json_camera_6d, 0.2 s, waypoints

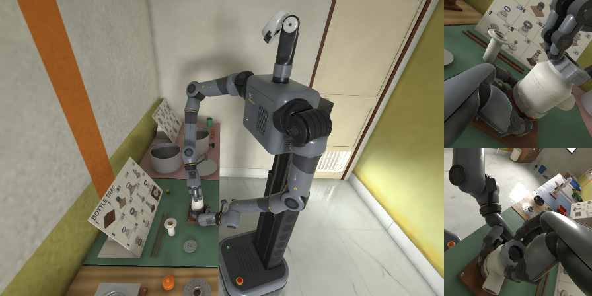R -129 241 1044, 0 84 54, 22 53 -82, 47, tips 16 14 124, 26 78 125, 6 77 125, -13 42 57. L -128 342 1099, -45 -15 88, 86 -34 38, 35, tips 17 -12 124, 27 -82 125, 6 -45 64, -14 -43 57. Base. Camera 930, 4 -84 -54
{"right": {"position": [-0.129, 0.241, 1.044], "rotation": [0.976, -0.120, 0.182, 0.218, 0.529, -0.820], "gripper": 0.047, "thumb": [0.016, 0.014, 0.124], "index": [0.026, 0.078, 0.125], "middle": [0.006, 0.077, 0.125], "ring": [-0.013, 0.042, 0.057]}, "left": {"position": [-0.128, 0.342, 1.099], "rotation": [-0.249, -0.927, -0.281, 0.859, -0.345, 0.378], "gripper": 0.035, "thumb": [0.017, -0.012, 0.124], "index": [0.027, -0.082, 0.125], "middle": [0.006, -0.045, 0.064], "ring": [-0.014, -0.043, 0.057]}, "base": [0.000, 0.000, 0.000]}

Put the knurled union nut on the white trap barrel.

{"right": {"position": [-0.130, 0.241, 1.047], "rotation": [0.800, 0.326, -0.504, -0.600, 0.407, -0.689], "gripper": 0.033, "thumb": [0.021, 0.047, 0.116], "index": [0.025, 0.061, 0.122], "middle": [0.006, 0.059, 0.120], "ring": [-0.013, 0.043, 0.057]}, "left": {"position": [-0.128, 0.343, 1.098], "rotation": [-0.245, -0.929, -0.277, 0.861, -0.340, 0.378], "gripper": 0.020, "thumb": [0.022, -0.044, 0.117], "index": [0.024, -0.051, 0.117], "middle": [0.006, -0.044, 0.064], "ring": [-0.013, -0.043, 0.056]}, "base": [0.000, 0.000, 0.001]}
